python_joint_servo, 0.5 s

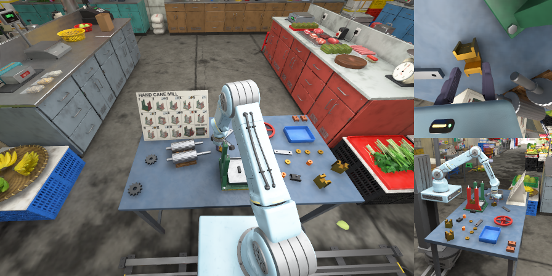R joints -14 56 -2 99 -4 30 -57, 579 118 36, 0 0 -100, -86 51 0, 42. Torso joints 595. Base. Head 0 49. Camera 18 185 779, 65 0 -76, 0 -100 0
arm.servo_j([-0.252, 0.972, -0.040, 1.720, -0.067, 0.522, -1.000])
arm.gripper.move(0.042)
torso.move(0.595)
base.move(0.000, 0.000, 0.000)
head.move(-0.002, 0.860)

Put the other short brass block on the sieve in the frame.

arm.servo_j([-0.252, 0.983, -0.039, 1.717, -0.065, 0.511, -0.996])
arm.gripper.move(0.019)
